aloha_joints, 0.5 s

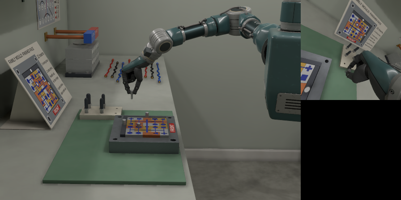R joints 114 66 -123 105 67 -50 52, 582 -299 983, 1 0 -100, 100 -4 1, 2, tips 15 34 124, 17 55 126, 7 45 63, -10 43 55, -22 42 51. Torso joints 696. Base. Camera 162 1100 1382, 23 -93 -29, -97 -25 2
[1.984, 1.151, -2.142, 1.828, 1.161, -0.869, 0.904, 0.02, 0.015, 0.034, 0.124, 0.017, 0.055, 0.126, 0.007, 0.045, 0.063, -0.010, 0.043, 0.055, -0.022, 0.042, 0.051, 0.696, 0.000, 0.000, 0.000]

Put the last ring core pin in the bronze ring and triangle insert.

[1.996, 1.263, -2.149, 2.194, 1.056, -0.887, 0.916, 0.00, 0.017, 0.046, 0.121, 0.018, 0.043, 0.122, 0.007, 0.045, 0.063, -0.010, 0.043, 0.056, -0.021, 0.042, 0.051, 0.697, 0.000, 0.000, 0.000]
